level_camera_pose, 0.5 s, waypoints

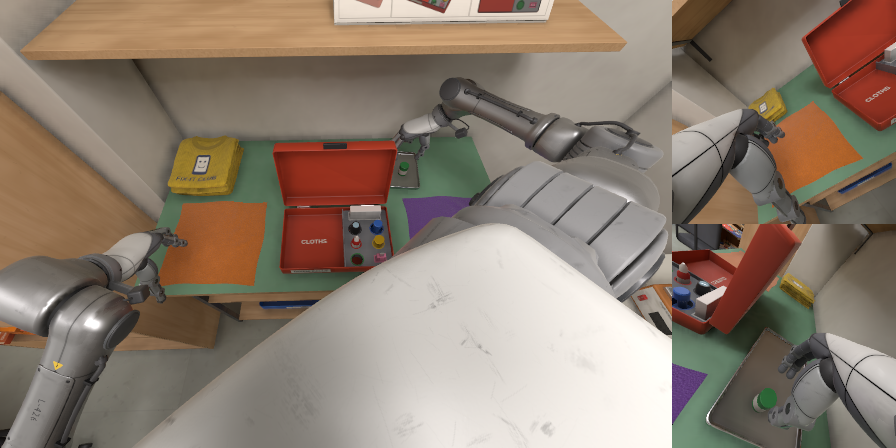R 234 623 624, 0 100 -1, -99 0 14, 53, tips 13 17 135, 25 85 136, 7 85 136, -11 44 71. L -349 521 194, 0 100 0, 7 0 -100, 104, tips 9 10 133, 25 -112 135, 6 -113 135, -11 -113 131. Base. Head -40 60. Camera 712, 0 86 50, 100 0 0
R558656406500600499401500514053t500500500i500500500m500500500r500500500 L413630299500600500507500400104t500500500i500500500m500500500r500500500 B500500500 E500500

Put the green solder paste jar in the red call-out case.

R559659406500600499401500514039t501508500i500494500m500494500r500500499 L413630298
